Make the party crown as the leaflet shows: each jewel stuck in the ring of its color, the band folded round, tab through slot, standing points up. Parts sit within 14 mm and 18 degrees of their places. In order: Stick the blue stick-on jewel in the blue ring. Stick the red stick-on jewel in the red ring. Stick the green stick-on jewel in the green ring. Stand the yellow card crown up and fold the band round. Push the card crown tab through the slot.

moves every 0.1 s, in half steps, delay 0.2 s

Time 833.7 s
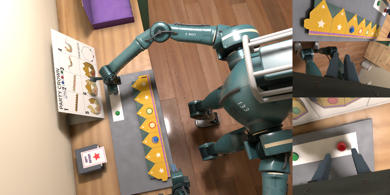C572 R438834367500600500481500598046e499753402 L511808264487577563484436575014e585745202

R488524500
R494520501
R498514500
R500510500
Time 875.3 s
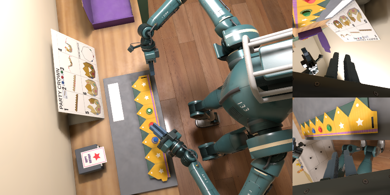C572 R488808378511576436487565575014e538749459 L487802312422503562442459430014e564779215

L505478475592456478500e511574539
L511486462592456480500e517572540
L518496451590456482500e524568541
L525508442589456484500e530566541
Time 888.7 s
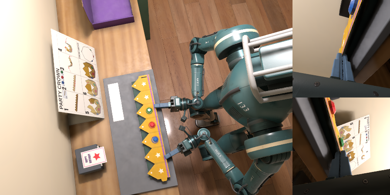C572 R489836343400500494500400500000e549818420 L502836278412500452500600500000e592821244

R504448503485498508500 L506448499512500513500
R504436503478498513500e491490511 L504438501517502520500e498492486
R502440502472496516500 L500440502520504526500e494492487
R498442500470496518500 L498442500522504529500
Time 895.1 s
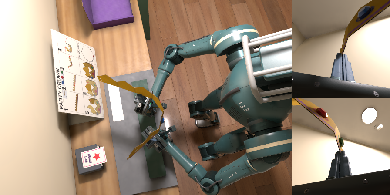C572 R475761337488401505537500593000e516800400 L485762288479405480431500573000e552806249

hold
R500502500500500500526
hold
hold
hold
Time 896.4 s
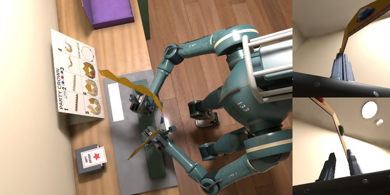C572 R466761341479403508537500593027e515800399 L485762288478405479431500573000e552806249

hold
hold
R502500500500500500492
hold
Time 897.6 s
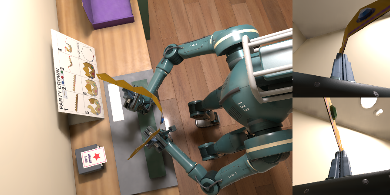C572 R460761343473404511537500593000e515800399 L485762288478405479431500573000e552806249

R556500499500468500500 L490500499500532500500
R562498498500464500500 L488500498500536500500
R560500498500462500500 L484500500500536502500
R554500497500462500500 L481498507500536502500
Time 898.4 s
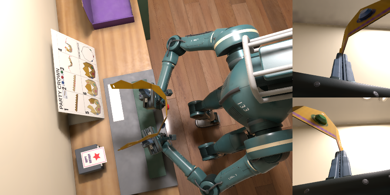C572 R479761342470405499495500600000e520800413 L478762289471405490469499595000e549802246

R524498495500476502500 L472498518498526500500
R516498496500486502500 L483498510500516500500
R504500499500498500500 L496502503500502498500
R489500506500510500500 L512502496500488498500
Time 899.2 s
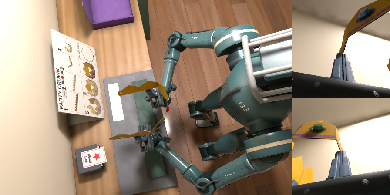C572 R482761342470405495483500599000e520800415 L475762292470405493480500598000e547800247

R471500512500530500500 L533500488500470500500
R479500509500522500500 L523500491500480500500
R488500504500514500500 L513500494500488500500
L506500497
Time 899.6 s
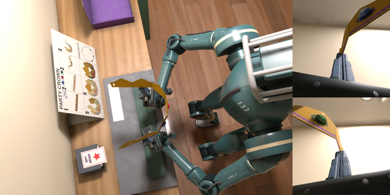C572 R476761344471404502506500600000e519800412 L482762290473405487457500590000e551803246

hold
hold
hold
R500502500500500500522
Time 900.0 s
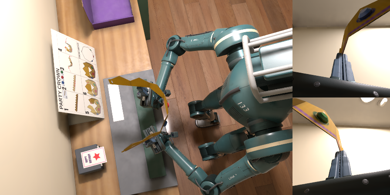C572 R475761345471404503510500599000e519800411 L483762289473405486454500589000e551804246

R502508500500500500530
R506520501
R507528505499500496500
R501524520499500490500
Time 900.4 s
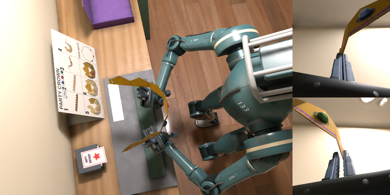C572 R475763345471404503510500599019e519801411 L483762289473405486454500589000e551804246

R489512540498500482500
R476498564497500474500
R468488583496500466500
R463482590497500462500
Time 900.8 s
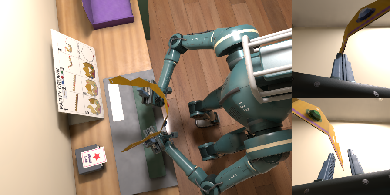C572 R473766352459409505510500599030e523801418 L483762289473405486454500589000e551804246

R463482588497500462500e527460585
R465480575495500462500e524456574
R471476558495500462530
R476470535495500462500
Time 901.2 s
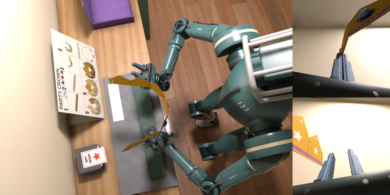C572 R466762370436423507510500599030e529794436 L483762289473405486454500589000e551804246

R482468514497500462500
R484466504497500462500
R486468502495502462500
R484468504495502462500
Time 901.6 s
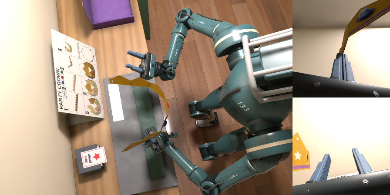C572 R462756375418444508510500600060e531788442 L483762289473405486454500589000e551804246

R484468502495500462500e478472499
R486468502497500462500
R488468502497500460500
R488470502495500460500
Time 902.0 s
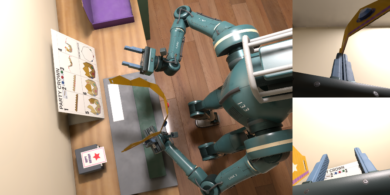C572 R459749375406468510511500599060e526783442 L483762289473405486454500589000e551804246

R488470502495500462500
R488470502497500462500
R490470499497500460500
R495472495495500460500e457460465
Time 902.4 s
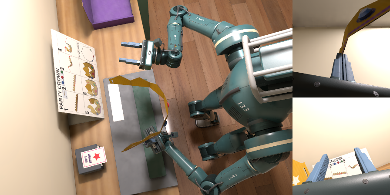C572 R456742376401496511511500599060e519777437 L483762289473405486454500589000e551804246

R498476486495500460500
R507482473495500462500
R513486458495500462500e451452432
R517488447497498462500e462410459
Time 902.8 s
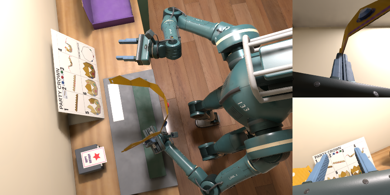C572 R456737373403524510510500599060e510769427 L483762289474405486454500589000e551803246

R519488447497498462500e478372485
R520488451497500462500e492368489
R520490451495502460500e500384482
R520492449495500460500e502404467
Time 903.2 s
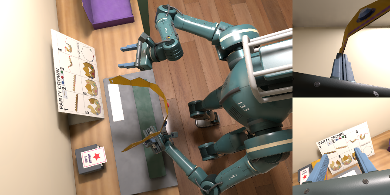C572 R461734362414549509510499600060e504747421 L483762289474405486454500589000e551803246

R522488451495500462500e501424460
R524490450495500462500e502436457
R522490451495500464500e504442457
R517490461496500472500e506456467
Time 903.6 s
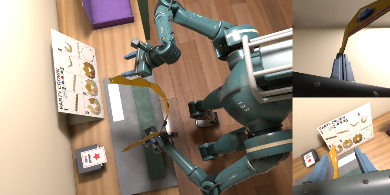C572 R465732352431572507511500599060e505729413 L483762289474405486454500589000e551804246

R511492474498498482500e503474475
R506496487499498490500
hold
hold
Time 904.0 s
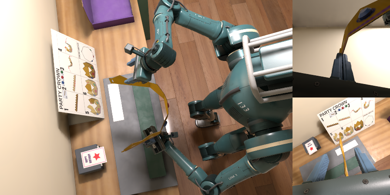C572 R468730345442581506510500599060e505723407 L483762289473405486454500589000e551803246

hold
R482522502500500500474e504498514
R468542504e509494525
R465548507e509496523
R470540504e506498517
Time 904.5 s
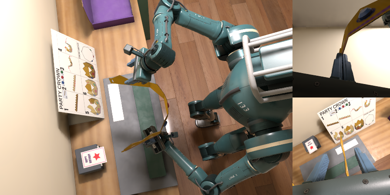C572 R466733346443582506510500599060e506722410 L483762289474405486454500589000e551803246

R474534501e501504510
R480526503500500500464
R486520502
R492512501
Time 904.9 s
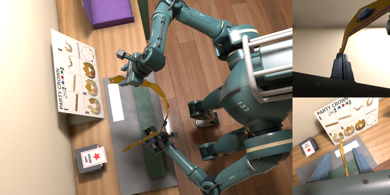C572 R460741346443582506510500599043e507723412 L483762289473405486454500589000e551804246

hold
hold
R500500500500500502480
hold
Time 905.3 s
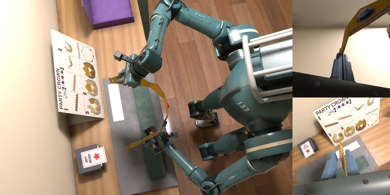C572 R458743347443582506510500599020e506724412 L483762289473405486454500589000e551804246

R500500500500500500500
hold
hold
hold
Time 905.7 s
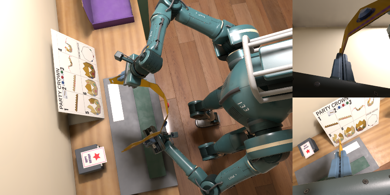C572 R458743347442581506510500599000e506724412 L483762289473405486454500589000e551804246

L500500500500500500524
hold
hold
hold
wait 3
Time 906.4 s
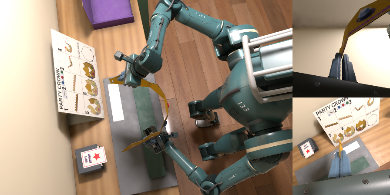C572 R458743347442581506510500599000e506724412 L483762289473405486454500589015e551804246

hold
L492498497500500498500
L476492489503500494500
L465488482507500489500
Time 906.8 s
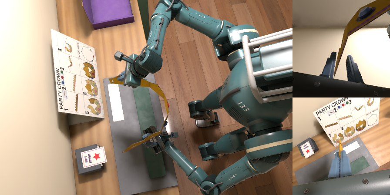C572 R458743347442581506510500599000e506724412 L482762289473405486454500589024e551803246

L461486481506502487500
L459486481506502487500
L459488479506502487500
L470492486505502491500
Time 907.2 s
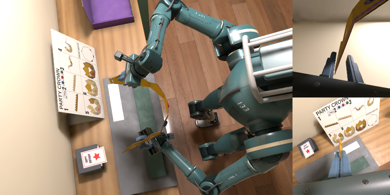C572 R458743347442581506510500599000e506724412 L474759285465408482455500589024e550802246

L485496492
L496498499500500498500
hold
hold
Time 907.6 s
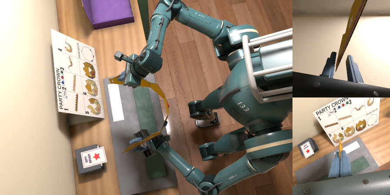C572 R458743347442581506510500599000e506724412 L470758283461410480456500590024e549801246

L502496498500502500500
L504490497500504500476
hold
hold
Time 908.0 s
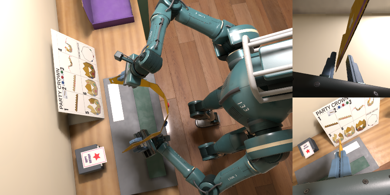C572 R458743347442581506510500599000e506724412 L471757283461410481457500590024e549801245

hold
hold
hold
hold
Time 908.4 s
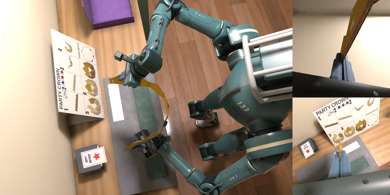C572 R458743347442581506510500599000e506724412 L471756283461410481457500590001e549801244

hold
R497500494500484500500 L504500503500508500500
R495500491500470500500 L509500507500516500500
R494500489500462500500 L509498509500522500500
R494500487500462500500 L509498509500522500500
R494502487500462500500 L511500509500522500500
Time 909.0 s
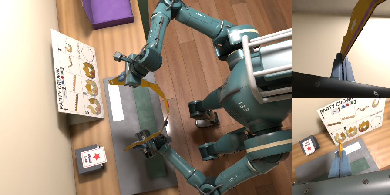C572 R457743345442581498497500600000e506726415 L472756283459410484464500593001e551800242

R496502488500462500500 L511500509500520500500
R498500488500462500500 L511500509500520500500
R498500488500462500500 L511498509502520500500
R498500486498462500500 L511498509502520500500
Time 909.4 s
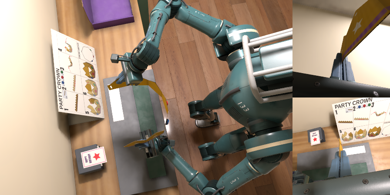C572 R457744343445581482469500595000e507729419 L474756285457410491478500598001e552799239

R500500488498462500500 L511500509502518500500
R500500488500462500500e501510510 L511500509502518500500
R502500488500462500500e501508508 L513500508502518500500
R502502488498462500500e499514506 L513500508502518502500
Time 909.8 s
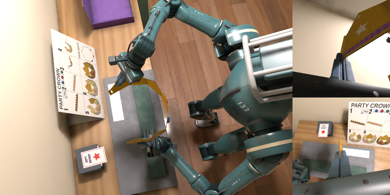C572 R457743340452582468444500583000e507732421 L477756287456410497492500600001e554798236

R502502488498462500500e499514504 L513498510502518502500
R503500490498462500500 L513498510502516500500
R505500489500462500500 L513498508502516500500
R507500489500462500500 L513500508502518502500
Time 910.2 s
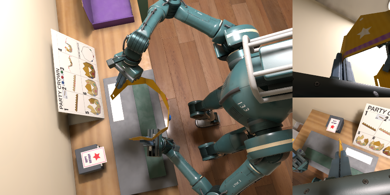C572 R457743337463581456423500564000e506734422 L479756289456410503505500600001e555797234

R507502489498462500500 L513500510502518502500
R507502491498462498500 L513498510502518502500
R507500491498462498500 L513498510502518502500
R507500491500462498500 L515498510502518502500
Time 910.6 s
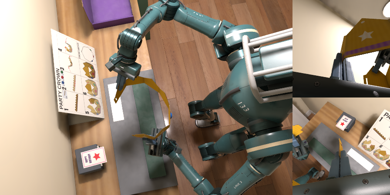C572 R458743335476581447409500541000e505737420 L482757292457410508517501598001e556796231

R507502493500462500500 L515498510504518501500
R507502495498462500500 L515498510504518501500
R507500495498462498500 L513498510502518502500
R507500495498462498500 L513498510502518502500
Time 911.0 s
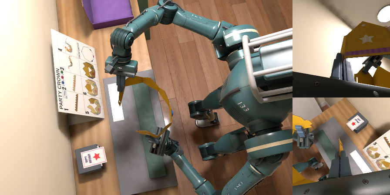C572 R460743334491582443401499514000e503738416 L485757294458411514530501595001e557795230

R507500495498462498500 L515498510504518501500
R510502497498464498500 L515498510504516501500
R507500495498466498500 L515498508504514503500
R505500495498472498500 L513498506504508503500
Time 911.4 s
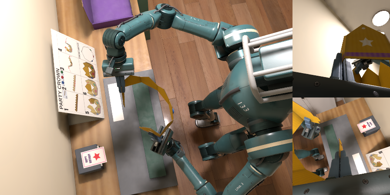C572 R461743333508582443401500486000e501738410 L488756296459411520542501591001e557794228

R505500493498480498500 L511498507
R509500489498488498500e499494490 L507498509504498503500
R512500482 L504498514504494503500
R515500478 L502498516504490501500
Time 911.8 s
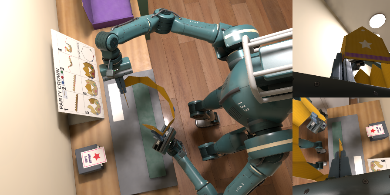C572 R463743332518582445405500468000e500737405 L490756298460411522546501589001e557794228

R519502473 L500498516504488501500
R520500471 L500498516504490503500
R520500471 L500498516504490503500
R519500473 L500498516504490501500e485510522
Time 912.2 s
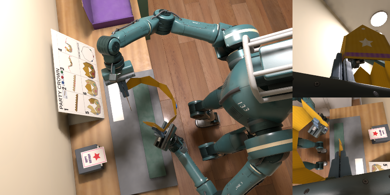C572 R466743327519582446406500467000e500737404 L491756302459411519540501592001e556796231

R519500475 L498498516504490501500
R516500480 L500498514504492501500
R510500487 L499498508
R505500491 L501500504504498503500
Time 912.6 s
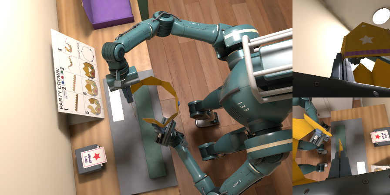C572 R470743322519582446405500467000e500738402 L490756305458411516533501594001e554798235

hold
hold
R500500500 L502498498502500502500
hold
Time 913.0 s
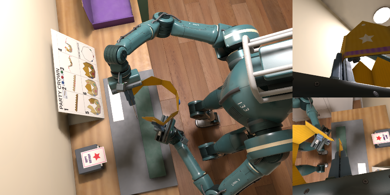C572 R471743321519582446406500467000e500738401 L490756306458411515532500595001e554798236

hold
L487500508
L476502513
L476502513
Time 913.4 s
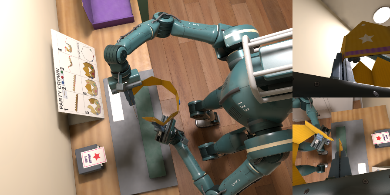C572 R471743321519582446405500467000e500738401 L490756306458411515532501595001e553798236

L483500508
L488500504
L490500503
L490500503
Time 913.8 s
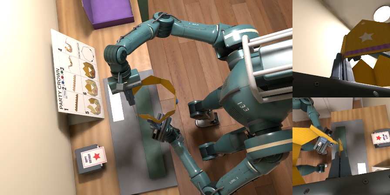C572 R471744321519582446405500467000e500738401 L486757309458410515532501595001e551798239

L490500503
L490500503
L491500505
L491500505
